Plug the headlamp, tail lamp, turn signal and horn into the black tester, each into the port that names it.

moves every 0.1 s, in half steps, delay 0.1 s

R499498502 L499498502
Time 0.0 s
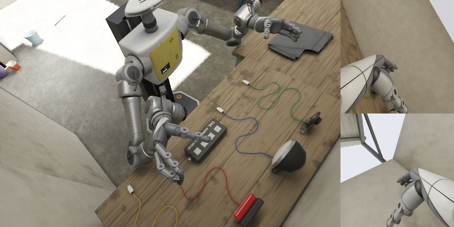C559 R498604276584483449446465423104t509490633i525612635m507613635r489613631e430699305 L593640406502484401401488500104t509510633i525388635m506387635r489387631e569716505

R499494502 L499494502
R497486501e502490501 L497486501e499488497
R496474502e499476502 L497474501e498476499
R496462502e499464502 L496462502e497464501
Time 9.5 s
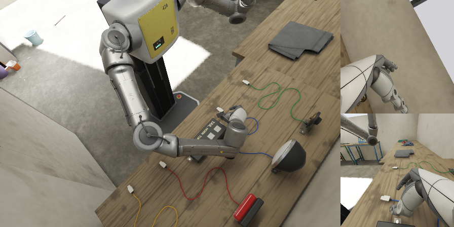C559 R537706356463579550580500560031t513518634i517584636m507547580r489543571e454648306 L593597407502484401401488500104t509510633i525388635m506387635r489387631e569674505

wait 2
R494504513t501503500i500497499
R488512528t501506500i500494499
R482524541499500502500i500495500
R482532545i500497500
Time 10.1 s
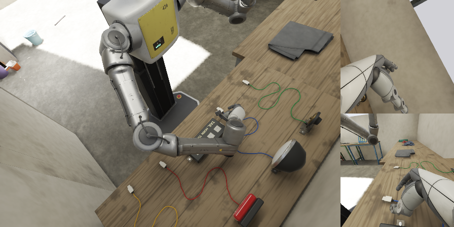C559 R536708360463579549580500560025t514522634i517580635m507547580r489543571e454649307 L593597407502484401401488500104t509510633i525388635m506387635r489387631e569674505

R486538536t500503500i499496500
R489536522
R494526510t501503500i500496500
R497518505t500503500i500496500
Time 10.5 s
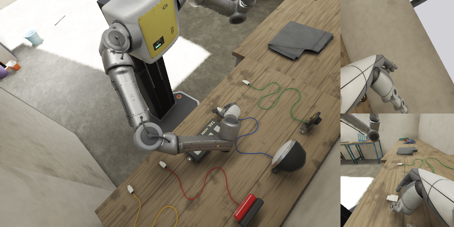C559 R533715366463579549580501560020t514526634i516576635m507547580r489543571e453653308 L593597407502484401401488500104t509510633i525388635m506387635r489387631e569674505

R497508501498500499500t500503500i500496500
R497500501t501503500i500496500
Rt501503500i500496500
Rt501503500i500496500
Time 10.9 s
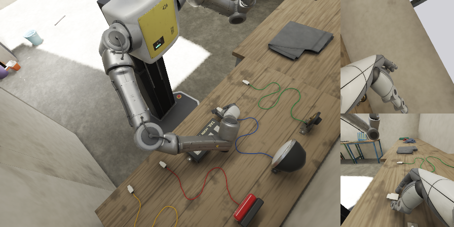C559 R533717366463579549580501559014t515529634i516572635m507547580r489543571e453655309 L593597407502484401401488500104t509510633i525388635m506387635r489387631e569674505

Rt500503500i500496500
Rt500503500i500495500
Rt500503500i500495500
R497496501t500503500i500495500
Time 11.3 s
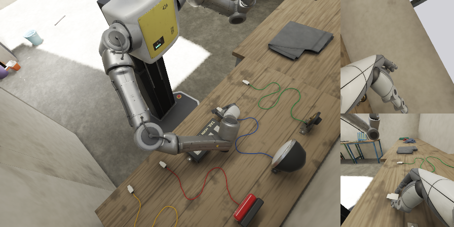C559 R533717366463579549580501559008t516532634i517567636m507547580r489543571e453655309 L593597407502484401401488500104t509510633i525388635m506387635r489387631e569674505

R497486498t500507498i501493497m500500499
R493470496498500499500t502522492i504478491m500500497r500501497
R485452486492500490500t504536484i507466482m500500496r500500497
R476438474481498481500t505539481i508464480r500500497
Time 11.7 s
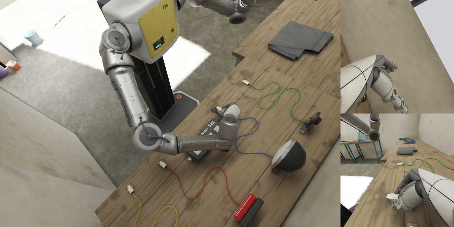C559 R533713366464580548580501560005t516534634i517564635m507547578r489544570e452653308 L593597407502484401401488500104t509510633i525388635m506387635r489387631e569674505

R465434461470498473500t505539482i508463480m500500497r500500497
R458438454464498467500t505538482m500500497r500500497
R452448448463496464500t505538482m500500497r500500497
R450456444462496463500t505538481m500500497r500501497
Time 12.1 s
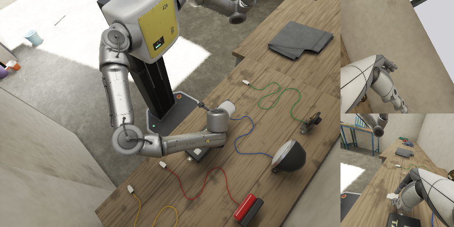C559 R527701356482594528579497561004t516535634i517564635m507547575r489544566e441639299 L593597407502484401401488500104t509510633i525388635m506387635r489387631e569674505

R449466441461496465500t505538481m500500497r500501497
R449470441461496465500t504537482i508462479m500500497r500501497
R449476441461496465500t504537482m500500497
R446480442462496463500t504537482m500500497r500501498
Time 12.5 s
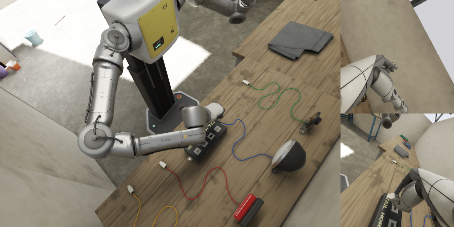C559 R517695343508600500577494564004t516535633i517565635m507547571r489545562e421625295 L593597406502484401401488500104t509510633i525388635m506387635r489387631e569674505

R447484440462496463500t504537482m500501498
R447490440461498465500t504537482m500501498r500502499
R449496441461498465500t504537482
R451502442461496465500t504537482
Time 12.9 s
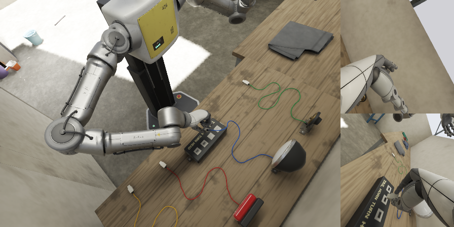C559 R508691329534590473573492568005t516535633i517565635m507548568r489547560e401616297 L593597406502484401401488500104t509510633i525388635m506387635r489387631e569674505

R453508446462496466500t504537482
R457514451464498467500t504537482
R465522458470498473500t504537482
R470526465477498479500t504537482
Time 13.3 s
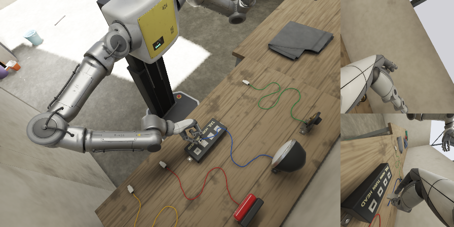C559 R500693317555569453570493571005t516535633i517565635m507549567r489547560e384616303 L593597406502484401401488500104t509510633i525388635m506387635r489387631e569674505

R481526477486500489500t504537482
R491524488t504537482
R498514496t504537482
Rt504537482
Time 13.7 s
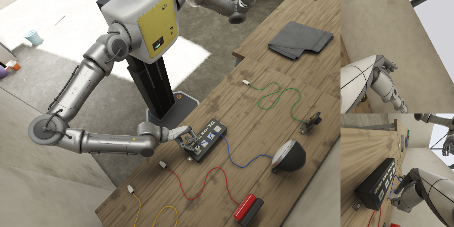C559 R497698312560561448569494572005t516535633i517565635m507549567r489547560e377623307 L593597406502484401401488500104t509510633i525388635m506387635r489387631e569674505

Rt504537482
Rt504537482
Rt504537482
Rt504537482
Rt504537482
Rt504537482
Rt504537482
Rt504537482
Rt504537482
R500498504t504537482
Rt504537482
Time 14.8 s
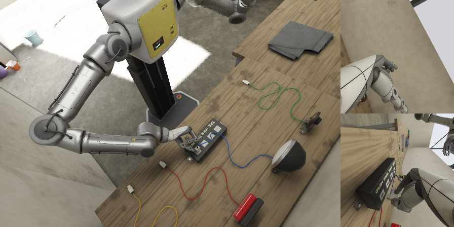C559 R497698312560561448569494572005t516535633i517565635m507549567r489547560e377624307 L593597406502484401401488500104t509510633i525388635m506387635r489387631e569674505

Rt504537482
Rt504537482
Rt504537482
R498504503499500497500t504537482
R497512505t504537482
R495518504499500497500t504537482
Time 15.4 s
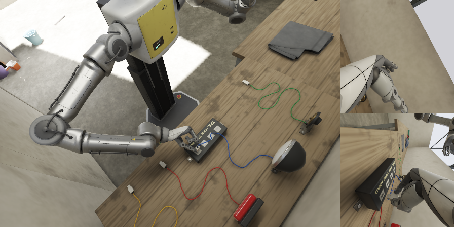C559 R497698312560560448569494572005t516535633i517565635m507549567r489547560e377625307 L593597406502484401401488500104t509510633i525388635m506387635r489387631e569674505

R496516502t504537482
R498514503t504537482
R498510503t504537482
R499508502t504537482
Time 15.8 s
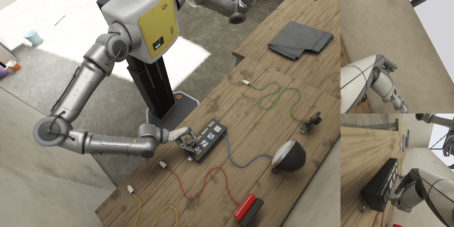C559 R496702312561559448569493572005t516535633i517565635m507549567r489547560e376629308 L593597406502484401401488500104t509510633i525388635m506387635r489387631e569674505

R500508500t504537482
R500508500t504537482
Rt504537482
Rt504537482
